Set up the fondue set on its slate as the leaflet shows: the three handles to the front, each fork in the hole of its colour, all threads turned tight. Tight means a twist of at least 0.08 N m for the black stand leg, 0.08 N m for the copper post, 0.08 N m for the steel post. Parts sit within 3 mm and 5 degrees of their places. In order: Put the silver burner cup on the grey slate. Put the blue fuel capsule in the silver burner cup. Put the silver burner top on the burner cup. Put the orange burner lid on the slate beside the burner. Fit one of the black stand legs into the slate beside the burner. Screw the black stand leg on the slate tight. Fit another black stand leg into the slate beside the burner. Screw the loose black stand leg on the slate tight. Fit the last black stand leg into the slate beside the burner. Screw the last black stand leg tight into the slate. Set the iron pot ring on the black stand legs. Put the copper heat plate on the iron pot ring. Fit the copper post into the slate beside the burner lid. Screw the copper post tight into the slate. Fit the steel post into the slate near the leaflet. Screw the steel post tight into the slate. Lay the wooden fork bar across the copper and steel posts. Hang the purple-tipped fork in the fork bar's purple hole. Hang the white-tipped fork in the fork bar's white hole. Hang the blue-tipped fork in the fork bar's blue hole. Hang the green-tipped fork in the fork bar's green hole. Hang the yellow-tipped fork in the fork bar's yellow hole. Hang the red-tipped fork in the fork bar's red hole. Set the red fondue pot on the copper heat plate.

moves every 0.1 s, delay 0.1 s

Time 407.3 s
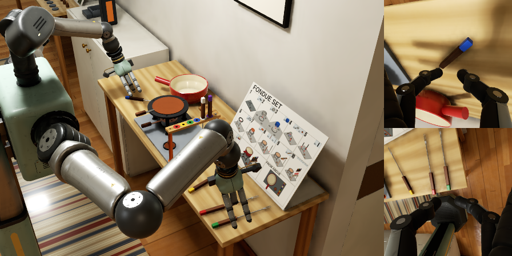C536 R524730489509594533532528410020t500480645i523598633m500518646r477603629e468667414 L426764701537592487475523594022t500523645i523400632m500483646r477398629e342672668

L499502502507520494500t500497500i500498498m500499500
L499502501507520494500
L498501501507520493500
L498502501507519493500i500498498e493503499
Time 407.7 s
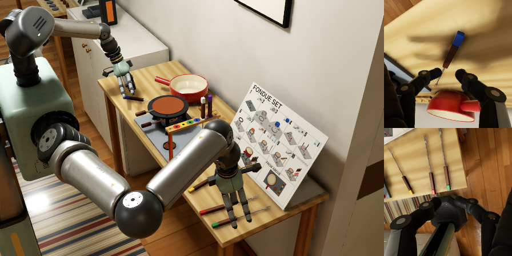C536 R524730489509594533532528410020t500480645i523598633m500518646r477603629e468667414 L426764701541590486507513599020t500520645i523402633m500482646r477397629e340673668

L497507502506515495500
L497511502504510497500i500495496
L498508501502505498500
hold
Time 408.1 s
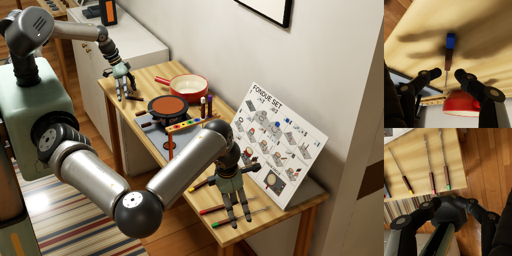C536 R524730489509594533532528410020t500480645i523598633m500518646r477603629e468667414 L425767701544589484527504596020t500520645i523402633m500482646r477397629e339674668

hold
L499501501500500500500i500498498
L499503501
L501512501
L502521500i500497498
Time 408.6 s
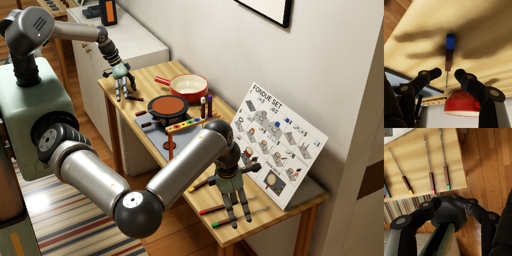C536 R524730488509594533532528410020t500480645i523598633m500518646r477603629e468667414 L425767701544588484527503596020t500520645i523399631m500482646r477397629e339675668

L502522499
L500519500i500498498
L499512501
L499505501500500500500
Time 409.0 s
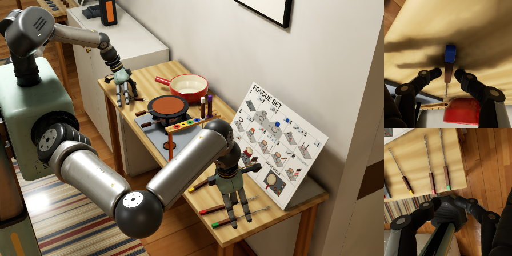C536 R525730489509594533532528410020t500480645i523598633m500518646r477603629e468667414 L426775700544588484527504596020t500520645i523398629m500482646r477397629e342677668

hold
Lt500501500
Lt500499500m500501500
Lt500496500m500505500
hold
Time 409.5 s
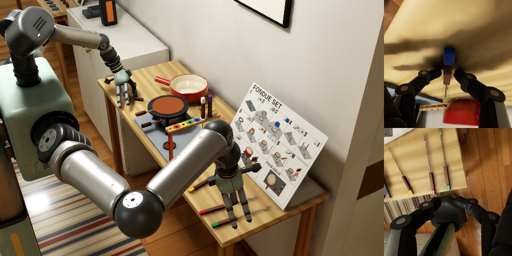C536 R524730488509594533532528410020t500480645i523598633m500518646r477603629e468667414 L426775701544588485527503596018t500519644i523397629m500483647r477397629e342677668

Lm500505500
Lt500496500m500505500
Lt500496500m500505500
Lt500499500m500501500
Lt500497499i500502501m500505498r500501501
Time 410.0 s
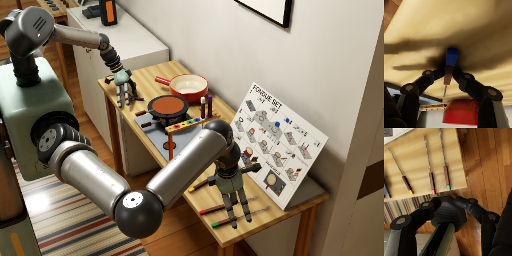C536 R524730488509594533532528410020t500480645i523598633m500518646r477603629e468667414 L426775701544588485527503596011t500516645i523397629m500488647r477397629e342677668

Lt500494497i500506505m500510495r500505504
Lt500491496i500506505m500513494r500506505
L498503499i500506505r500506505
L498499499t500492497i500506505r500506505
L498493500i500507505r500506505
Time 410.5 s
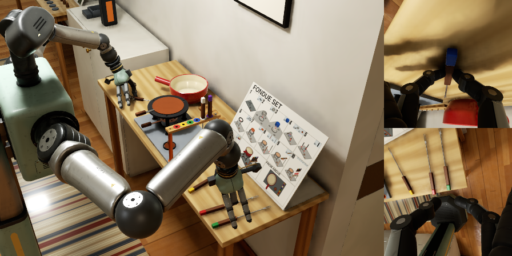C536 R524730489509594533532528410020t500480645i523598633m500518646r477603629e468667414 L426775701544588485527503596008t500515644i523403634m500489646r477403634e342677668

L499483501t500493498i500507504m500510496r500507505
L499474501500501500500t500496499i500507504m500506498
L500460501503503498500t500497499i500507504m500505498r500501501
L501449499506507497500i500504502r500500499
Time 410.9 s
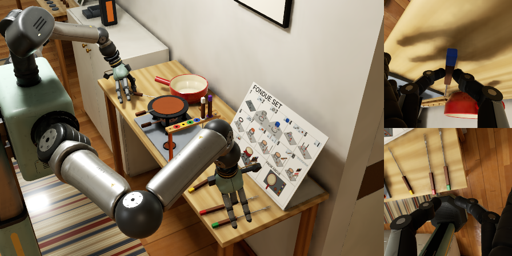C536 R524730489509594533532528410020t500480645i523598633m500518646r477603629e468667414 L426766700544589485529503596009t500516645i523412639m500489646r477411640e339675668

L506445490511513495500i500501501
L513445479516518492500t500495499m500507498r500500499
L521451467521522491500t500495498i500500501m500508497r500504502
L527459459525525491500t500494498i500504502m500509496r500506504
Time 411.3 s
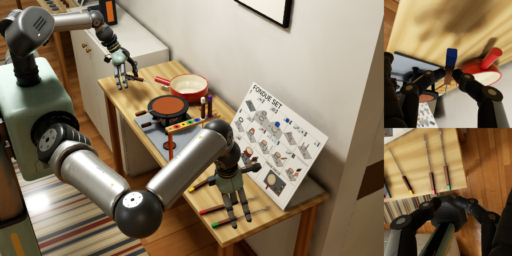C536 R524730489509594533532528410020t500480645i523598633m500518646r477603629e468667414 L430742694550586493547480586009t500516645i523414641m500489647r477410639e329672666

L531466455527526492500t500493497m500511495
L533470453527525492500t500492497m500512495r500507504
L533472451528525494500i500504502
L532474450529524495500i500504502r500504502e529479506
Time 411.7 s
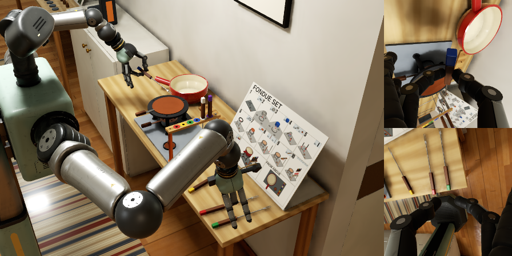C536 R524730488509594533532528410020t500480645i523598633m500518646r477603629e468667414 L444727674559580507569445547008t500515644i523418643m500489646r477417643e325672664

L533474450530523496500r500504501e539472507
L533473450531522497500e552464505
L532474450531521499500e564460502
L532474451532520501500e577453495
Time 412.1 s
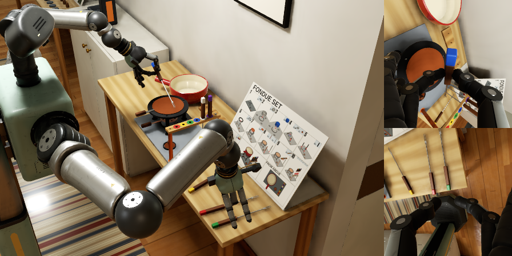C536 R524730488509594533532528410020t500480645i523598633m500518646r477603629e468667414 L459715652567571521574433492008t500515644i523421645m500489646r477422645e337663667

L533474450532519502500e588445483
L533474450532518502500e592442469
L532473450533517504500t500494498i500501500m500510496r500500501e595441452
L532473451533515505500m500509496e592444438
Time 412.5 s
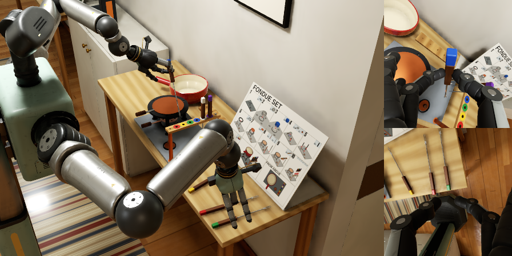C536 R525730489509594533532528410020t500480645i523598633m500518646r477603629e468667414 L473704633572561533568449447008t500515644i523421645m500489646r477423645e366644662

L532474451531513505500t500495498m500508497e582448425
L531475452528511505500t500497499i500496498m500505498r500497498e564445410
L530476454521508505500i500493497r500494497e544444400
L528477455515505503500i500492496r500492496e529453399
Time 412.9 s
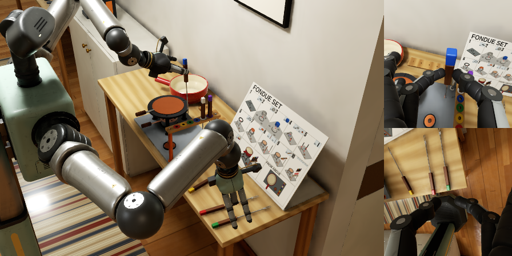C536 R525731488509594533532528410020t500480645i523598633m500518646r477603629e468667414 L487692612575549544557486419009t500515644i523422645m500489646r477422645e395622636

L522486464509503502500t500496499i500494497m500506498e523475422
L516495475t500497499i500496498r500496498e522494450
L508500490r500497498
L501502499i500498499
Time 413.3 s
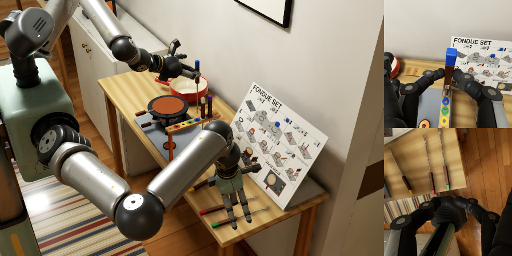C536 R524730488509594533532528410020t500480645i523598633m500518646r477603629e468666414 L498685596575545548553502415009t500515645i523414641m500489646r477414641e402609608

L498501501500501500500
L498500500
hold
hold
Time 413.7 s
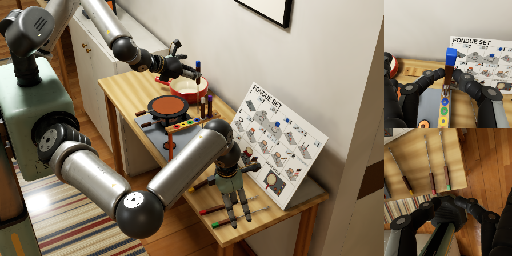C536 R524730489509594533532528410020t500480645i523598633m500518646r477603629e468666414 L499686596576545547552502415009t500516645i523413640m500489647r477412640e403609608

hold
L498500503
hold
L498500502
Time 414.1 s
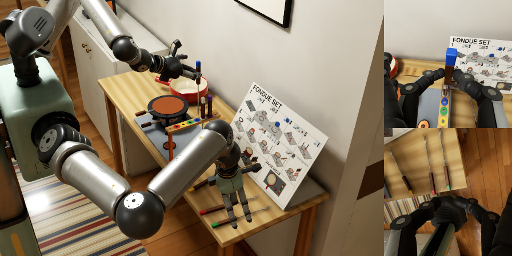C536 R525730488509594533532528410020t500480645i523598633m500518646r477603629e468666414 L499686596576545547552502415009t500516645i523413640m500489647r477412640e403609608

hold
hold
L496507501499498500500
L495513501498497501500
L496511501
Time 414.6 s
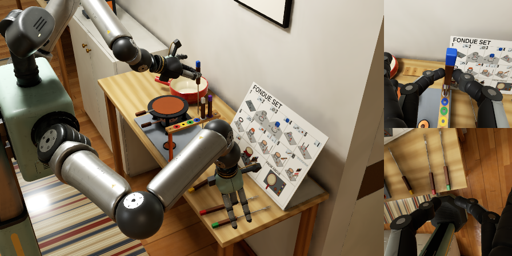C536 R524730488509594533532528410020t500480645i523598633m500518646r477603629e468666414 L499686596575545548553501415009t500516645i523413640m500489647r477412640e403609608

hold
hold
hold
hold
hold
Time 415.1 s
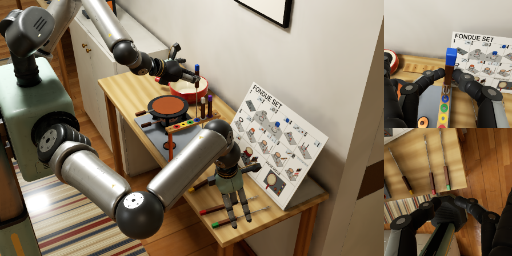C536 R524730489509594533532528410020t500480645i523598633m500518646r477603629e468666414 L498689596574547548555501416009t500516645i523413640m500489647r477412640e405610607

L498500501
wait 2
L498500501
L498502501500500499500
L498505501
L498507501
L499506501
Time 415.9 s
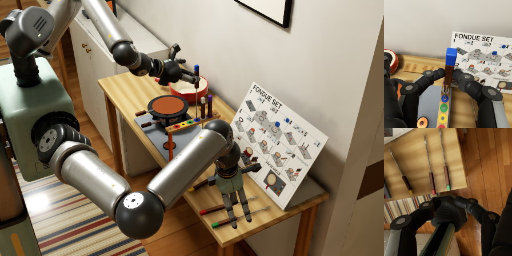C536 R524730488509594533532528410020t500480645i523598633m500518646r477603629e468666414 L498690596574546548555500416009t500516645i523413640m500489647r477412640e405611607

L499506501
L498505501
hold
hold
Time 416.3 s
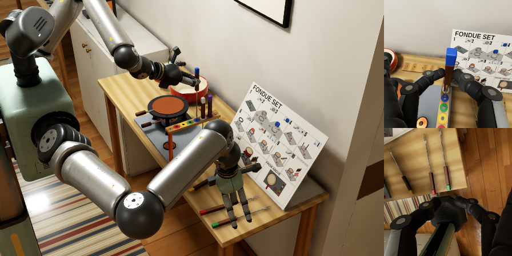C536 R524730488509594533532528410020t500480645i523598633m500518646r477603629e468666414 L498692596574546548554500416009t500516645i523413640m500489647r477412640e407612607

hold
L499507502
L499514502500501499500
L499519501
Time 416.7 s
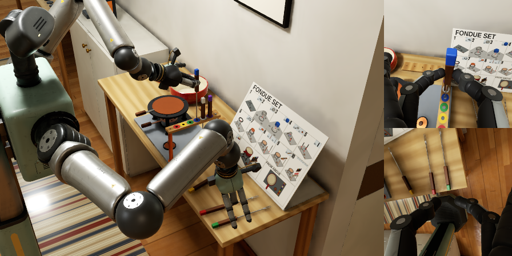C536 R524730488509594533532528410020t500480645i523598633m500518646r477603629e468666414 L498694596574546548554500416009t500516645i523413640m500489647r477412640e407612607

L498522501
L498528501
L498536501
L499539501e528524476
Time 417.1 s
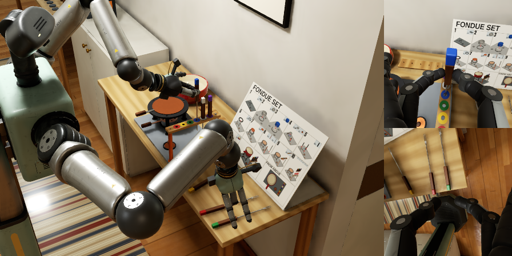C536 R524730488509594533532528410020t500480645i523598633m500518646r477603629e468666414 L498705596575546548554500416009t500516645i523413640m500489647r477412640e413617605

L499539501e527525475
L499535501
L499530501
L498518501
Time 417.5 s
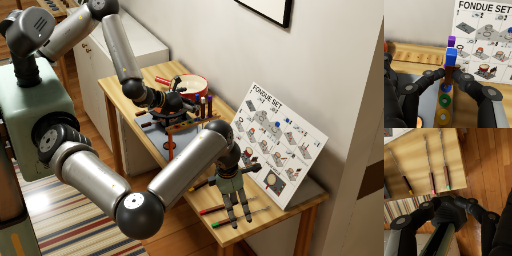C536 R525730488509594533532528410020t500480645i523598633m500518646r477603629e468666414 L498720596575546548554500416009t500516645i523413640m500489647r477412640e422626601

L498506501
hold
hold
L497501501500500501500
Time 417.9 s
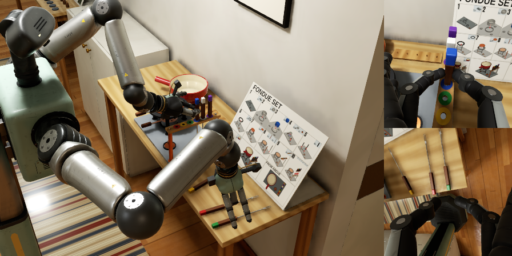C536 R524730488509594533532528410020t500480645i523598633m500518646r477603629e468666414 L498724596575546548554500416009t500516645i523413640m500489647r477412640e425629599

L497502502
L497503502
L498504501
hold
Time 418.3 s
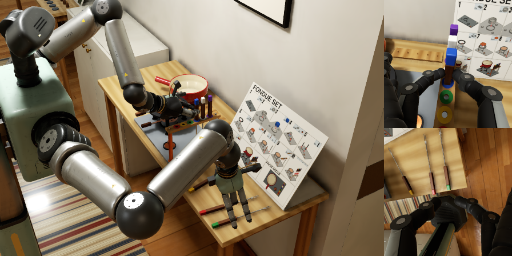C536 R524730488509594533532528410020t500480645i523598633m500518646r477603629e468666414 L498725596575546548554500416009t500516645i523413640m500489647r477412640e425630600

L499502501
hold
hold
R498509506501512502500 Lm500505498
R498518510503526505500i500504496 L499502501t500499500m500502500
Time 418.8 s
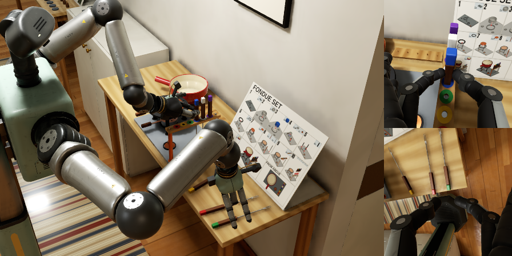C536 R524730488509594533532528410020t500480645i523598633m500518646r477603629e468666414 L498725596575546548554500416009t500515645i523413640m500489646r477412640e425630600

R497521510506538507500 Lt500501500m500499500
R497519509508546508500
R497517509510550509500 L498501501t500501500m500499500
R497516510511551510500 Lt500502500m500499500
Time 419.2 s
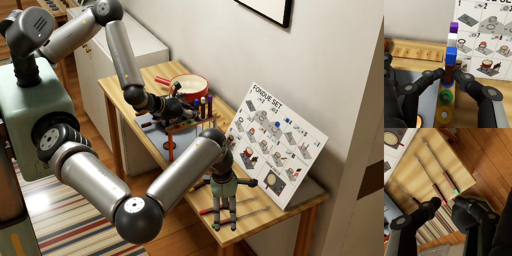C536 R524739492517593532480536409020t500480645i523598634m500518646r477603629e467670413 L498726596575546548554500416012t500516645i523413640m500487647r477412640e425630599

R497516509513551510500i500504496 Lt500504500m500497500
R497516509514550509500 L498500501m500496500
R497517509516550509500 L492496497i500494496m500495500r500494497
R497517509517550509500 L485491494t500501500i500490493r500490493
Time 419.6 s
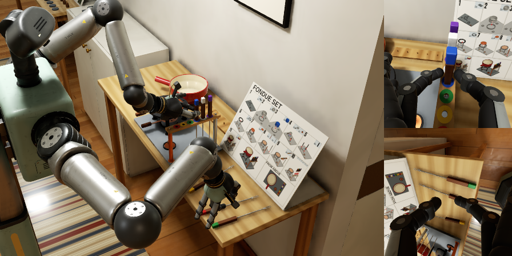C536 R524746496529590531420541456020t500480645i523597634m500518646r477603629e466672412 L498726596575546548554500416017t500519645i523413640m500485647r477412640e425630599

R497517508519549509500 L480491497499500500500i500489492r500489492
R497516509520548509500i500504497 L477494507i500491493r500495496
R497517509521548509500 L471499525496500502500i500494495r500492493
R497517510522547508500 L465503541493500504500i500496497e477486537
